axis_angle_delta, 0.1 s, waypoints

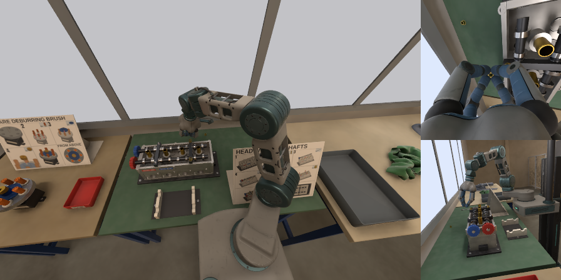R 562 214 197, 30 12 -95, -60 80 -8, 9, tips 0 -14 156, 13 0 157, 0 14 157, -14 0 157. Base. Head -6 49. Camera 18 155 743, 66 -7 -75, -10 -99 0

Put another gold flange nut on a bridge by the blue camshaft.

position: -0.9 4.9 0.9; rotation: -0.21 -0.13 0.97 20.1; gripper: 0.0; thumb: 0.0 0.9 -0.5; index: -1.4 0.0 -0.8; middle: 0.0 -1.4 -0.8; ring: 1.4 0.0 -0.8
base: 0.0 0.0 0.0
head: -0.2 0.0
